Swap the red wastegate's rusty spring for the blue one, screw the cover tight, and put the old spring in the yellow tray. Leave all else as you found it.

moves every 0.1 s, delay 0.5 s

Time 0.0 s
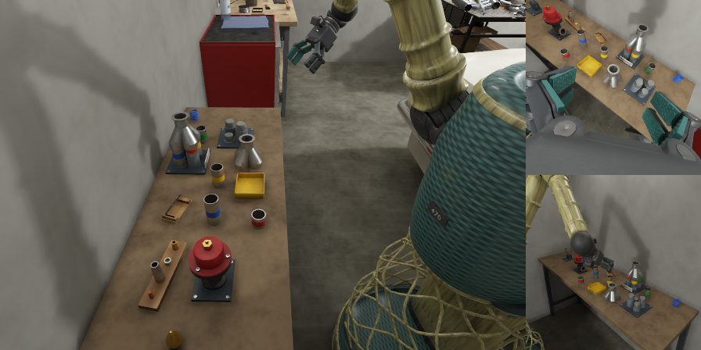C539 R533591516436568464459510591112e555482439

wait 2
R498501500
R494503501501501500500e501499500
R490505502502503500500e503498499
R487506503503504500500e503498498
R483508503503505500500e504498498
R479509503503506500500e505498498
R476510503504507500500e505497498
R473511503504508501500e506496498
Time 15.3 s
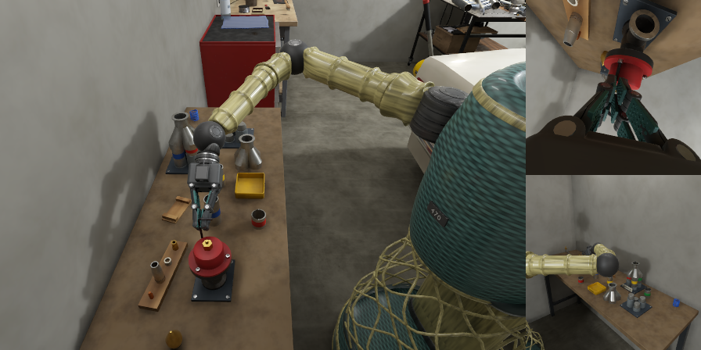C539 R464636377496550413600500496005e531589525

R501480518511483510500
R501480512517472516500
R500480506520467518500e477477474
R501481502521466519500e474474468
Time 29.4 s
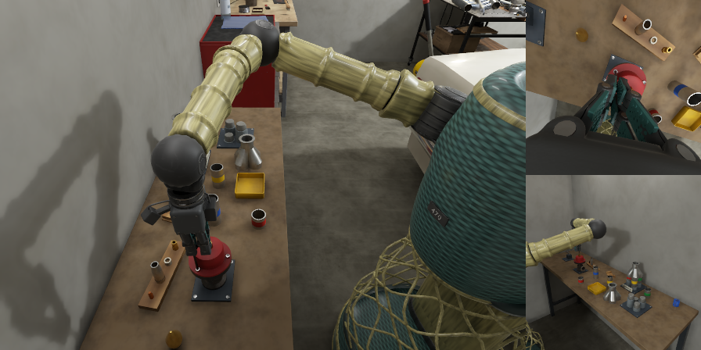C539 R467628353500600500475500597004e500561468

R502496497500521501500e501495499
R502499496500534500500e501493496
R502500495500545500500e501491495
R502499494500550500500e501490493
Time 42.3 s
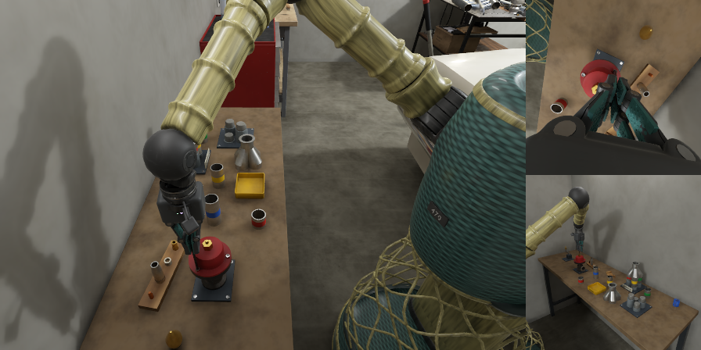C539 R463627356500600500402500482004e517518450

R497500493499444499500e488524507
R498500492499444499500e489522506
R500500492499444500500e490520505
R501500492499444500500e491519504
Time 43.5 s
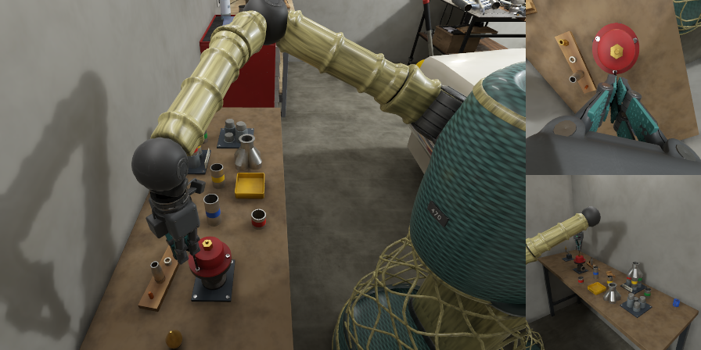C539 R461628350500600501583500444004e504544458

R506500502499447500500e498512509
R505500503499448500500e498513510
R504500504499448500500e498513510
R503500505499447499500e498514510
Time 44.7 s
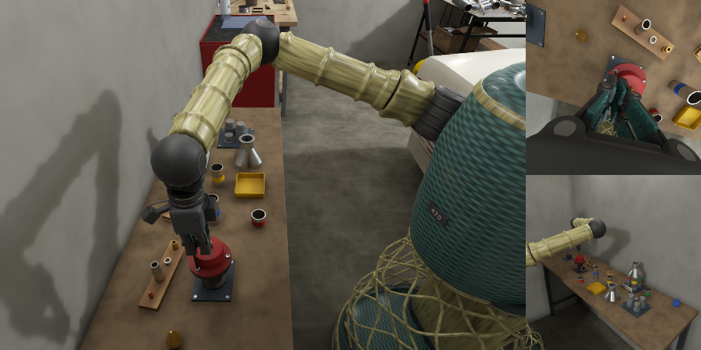C539 R467628353500600501486499599004e500559466

R501494498499515501500
R502498497500529500500e501494497
R502500495500542500500
R502501493500548500500e500492492
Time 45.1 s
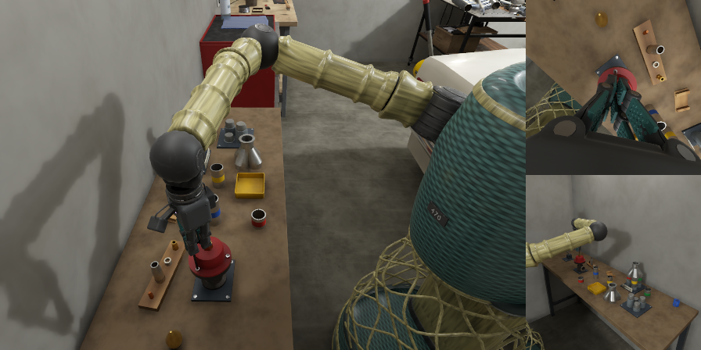C539 R466627355500600501441499580004e500562468

R501499493500550500500e500491492
R499500494500551500500e501489492
R497500494500552500500e502488492
R497500494500552500500e502489492
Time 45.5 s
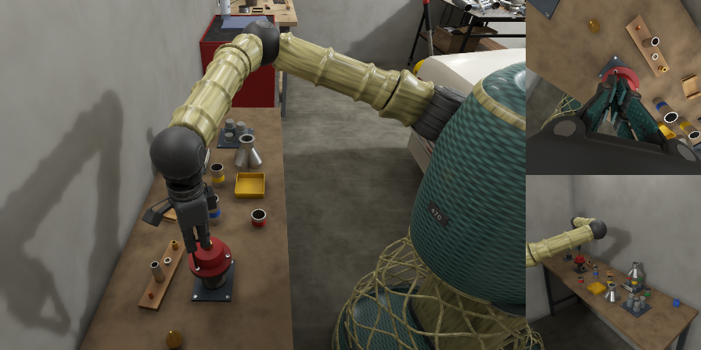C539 R467625353499600500468500595004e501560468

R496499495500552501500e502488492
R495499496500553501500e503487493
R494500498500554500500e503487493
R494500499500554500500e503488494
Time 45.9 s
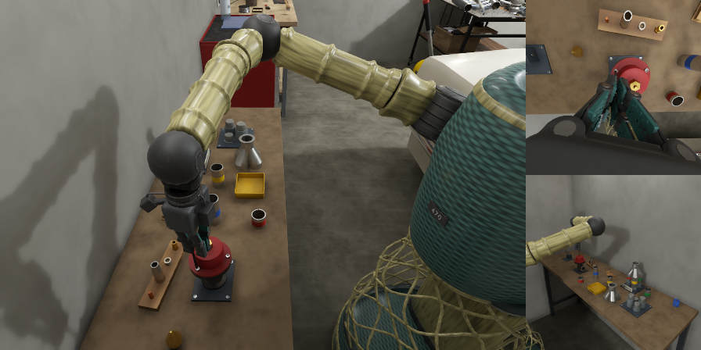C539 R466626350500600500551500586004e501554464

R494500500500554500500e504486494
R494499501500554501500e505485495
R495499502500554501500e505486496
R495500504500553500500e506486497
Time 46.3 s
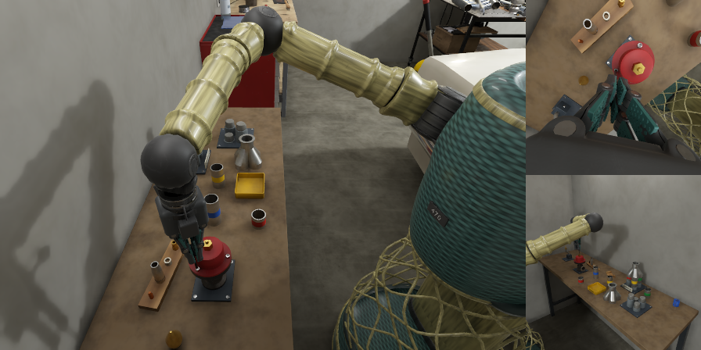C539 R464625349500600501597500523004e502549460

R496500505500554500500e507484497
R497499505500554501500e507484498
R499499506500554500500e508483498
R499500506500552500500e509482497
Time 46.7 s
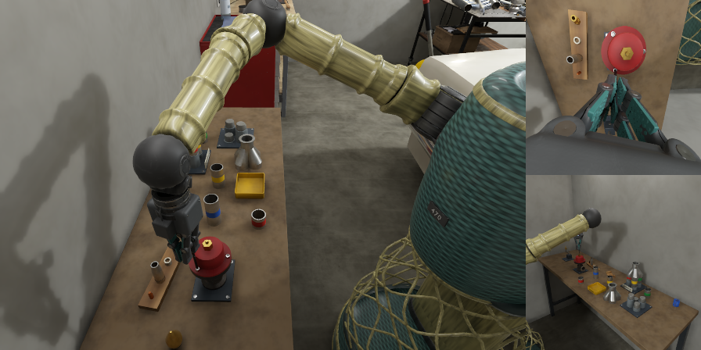C539 R462625349500600500589500454004e504544458

R500500506500547500500e508484497
R501499504500538500500e507486498
R501500503500526500500e505490498
R501500502500516500500
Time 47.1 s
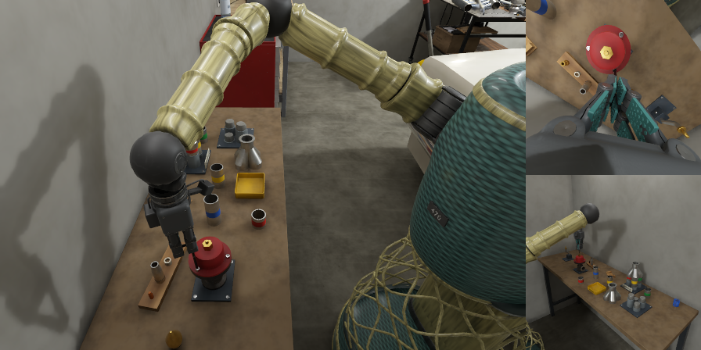C539 R460625351500600500527500404004e506538457

hold
hold
R500499499500500500500
hold
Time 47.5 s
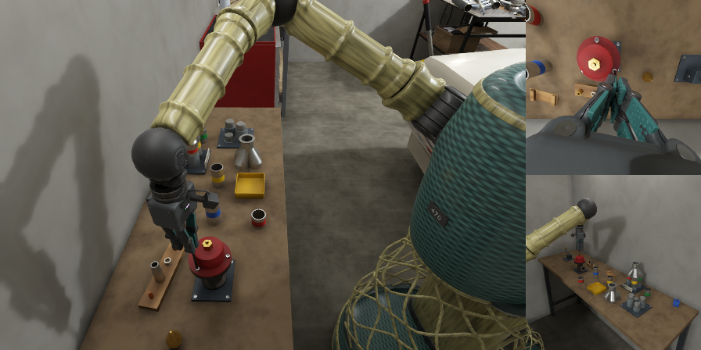C539 R460625354501600499461500408004e510530456

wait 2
R501501500
R501502501
R501504501
R501505500
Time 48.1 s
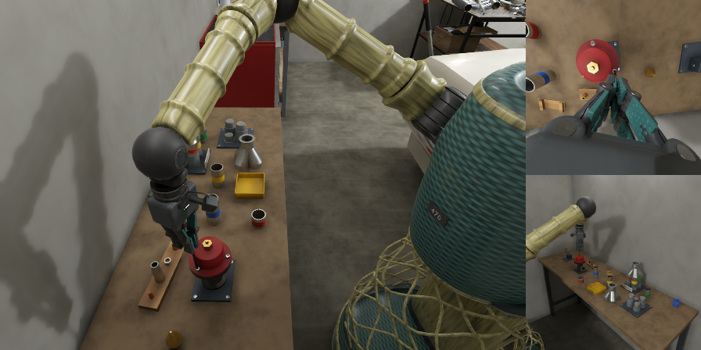C539 R460625354501600499455500410004e511529455

hold
R501502499
hold
hold
R500500498500487499500e496509503
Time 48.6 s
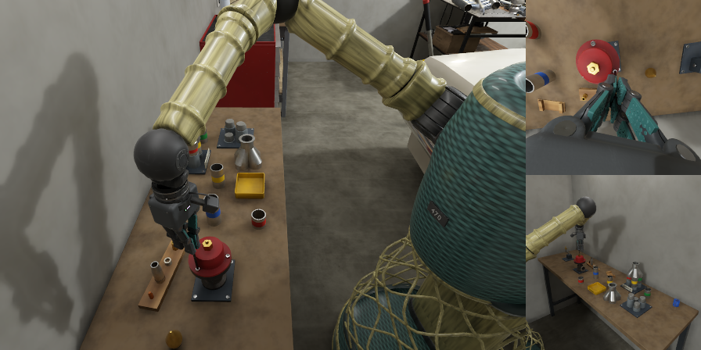C539 R460627354500600499455499410004e511529455

R499501496500472499500
R500501495500459499500e491517504
R501500494500451500500e491518505
R502500493499447500500e491519505
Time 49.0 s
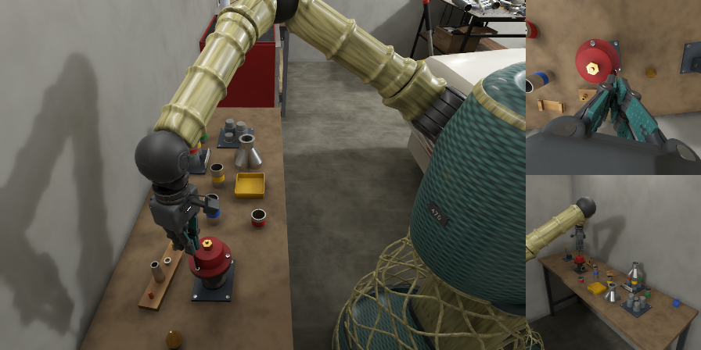C539 R460627354500600500455500410004e511529455

R502500493499447499500e492519505
R503500494500447499500e492518504
R505500495500447500500e493517505
R506500496499447500500e494516505
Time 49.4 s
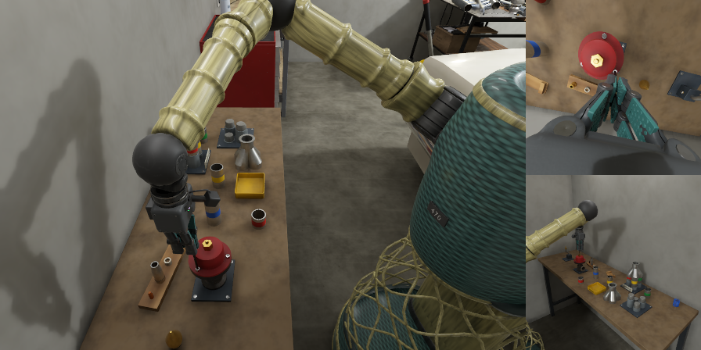C539 R460627352500600501511501401004e507535456

R506500497499447499500e495516506
R506500498500447499500e496514506
R507500499500447499500e496514507
R507500500499447500500e497513508
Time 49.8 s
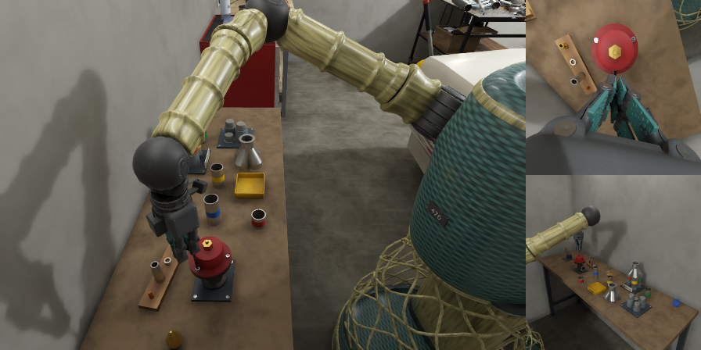C539 R461627350500600501579501439004e504543458

R507500502499447499500e497514509
R506500503499447499500e497515509
R505500504500447499500e498513509
R504500505500447499500e498513509
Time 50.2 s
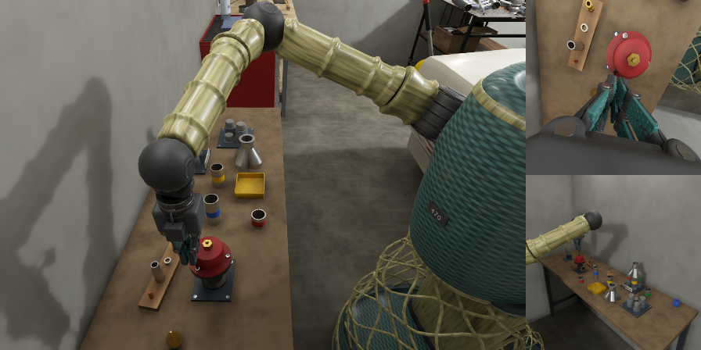C539 R464627349500600501599500514004e502549460

R503500505500447499500e498513509
R502499505500448499500e499511508
R501499505500449499500e499512508
R499499505500449499500e499511507
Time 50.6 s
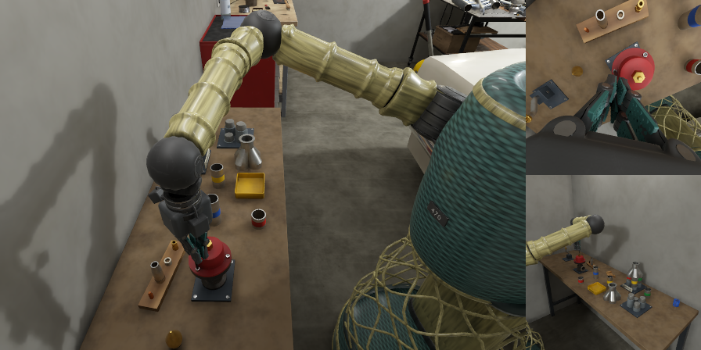C539 R466627351499600501559500581004e501554464

R498500505500450499500e499511507
R498501504500458499500e499510505
R498500503500468500500e499507503
R499495501500482500500
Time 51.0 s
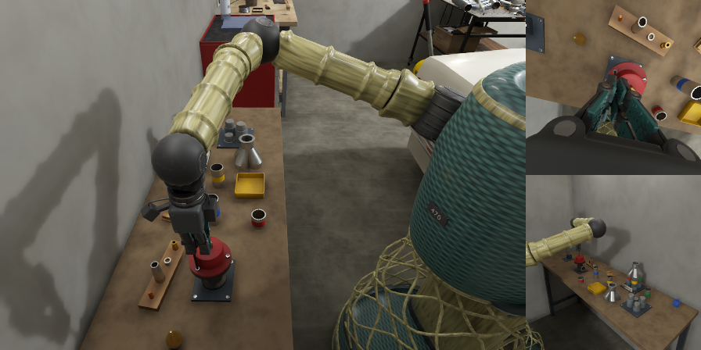C539 R467627353499600500485500599004e501559467

R501492500500497500500
R503494498499512500500
R505497495500525501500e501494498
R508499493500536500500e500493493
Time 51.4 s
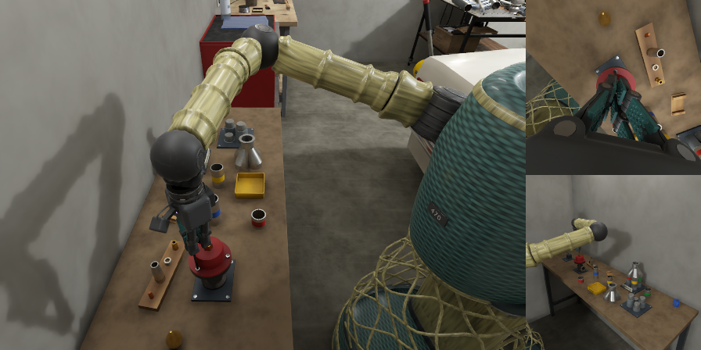C539 R466627355500600500429500571004e500563469

R510500491500544500500e501490493
R510499491500548500500e501488492
R509498491500549500500e501488491
R507499492500549500500e502487492
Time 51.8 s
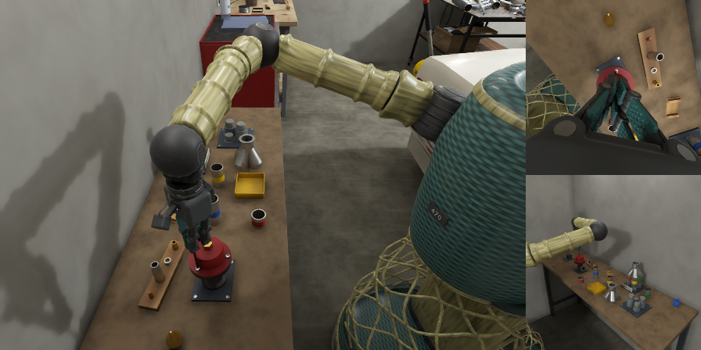C539 R467625354499600500440500580004e501561469

R506500493500550500500e503486493
R506499494500551500500e503486493
R505499495500551500500e503486494
R504499497500550501500e504486495
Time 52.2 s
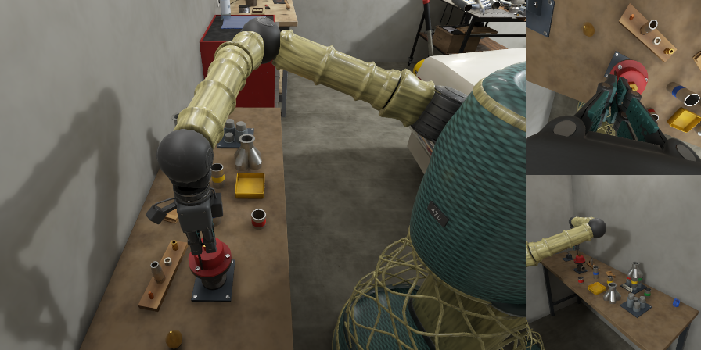C539 R471625351500600500505500600004e501556466

R503499499500551501500e505485496
R503500501500552500500
R502499502500553500500e506484498
R502500504500554500500
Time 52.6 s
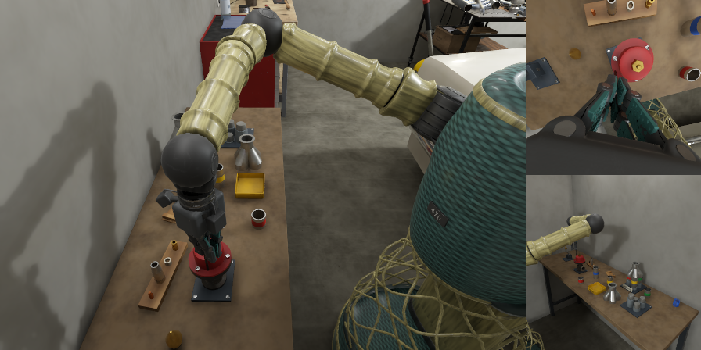C539 R473625348500600500573500569004e502550462

R502501506500553500500e507485501
R501500509500553500500e508485503
R501500510500553500500e509484504
R501500511500553500500e510483505
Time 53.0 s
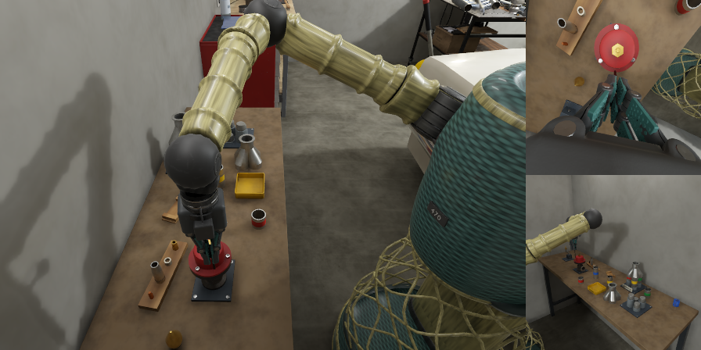C539 R474625348500600501600500497004e505543461

R502501513500554500500e511483505
R503500514500553500500e512481505
R503500515501553500500e513480504
R503501515501554500500e513480503
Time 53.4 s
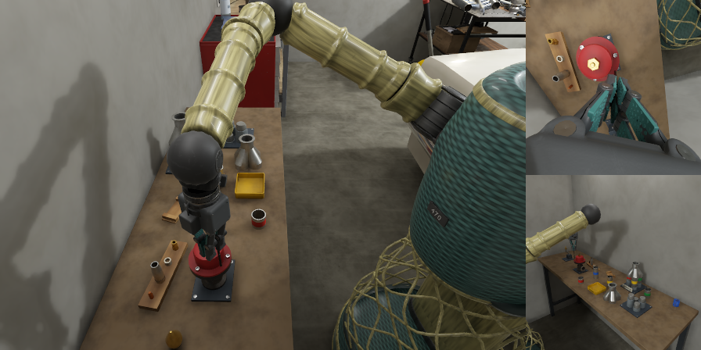C539 R475625352501600500568500426004e508536462

R504502514500555500500e514479502
R504500514500552501500e515478501
R505500512501546500500e514480499
R504500508500535500500e511484497
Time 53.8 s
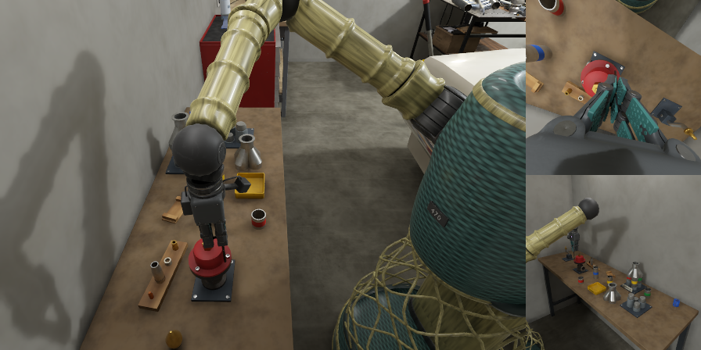C539 R476625357501600499504499400004e512530464

R502500505500524500500e508489498
R501500503500513500500e504495499
hold
hold
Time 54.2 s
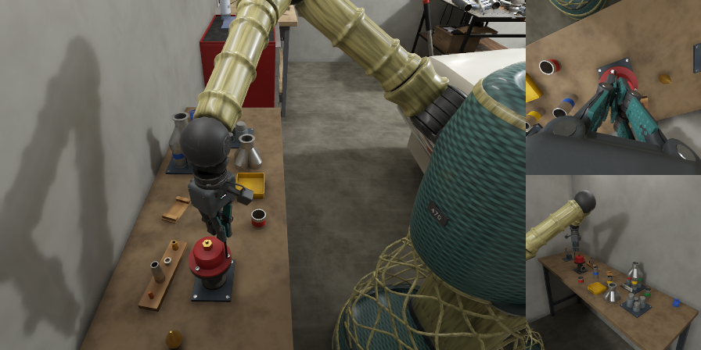C539 R478626364500600499426500433004e520519465

hold
R500501499501500500500
R501502498
R501504498
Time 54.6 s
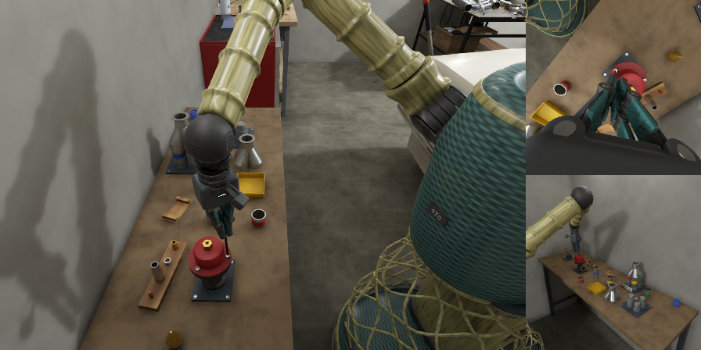C539 R478626365500600499412500452004e522516464

R500505499
R500504500
hold
hold
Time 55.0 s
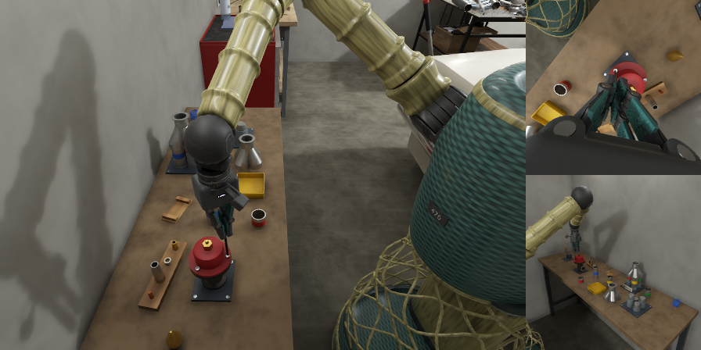C539 R478627365500600500412500452004e522516463

R499501499500487500500e495508505
R498501497500471500500
R497501496500458500500e488520509
R496500494500449500500e487524510
